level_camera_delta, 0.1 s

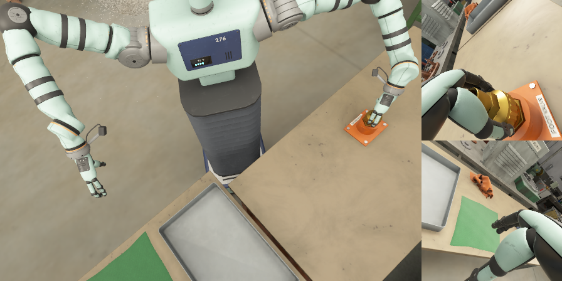R -466 771 251, 0 100 0, 15 0 -99, 81, tips 13 -10 103, 18 89 104, 3 90 105. L 478 1016 531, 0 100 0, 47 0 88, 51, tips 13 -7 104, 18 -70 105, 3 -72 105. Base. Camera 1112, -14 90 42, 99 16 0

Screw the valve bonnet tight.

R500500499 L500500500500554500485t500488499i500505500m501506499 B500500500
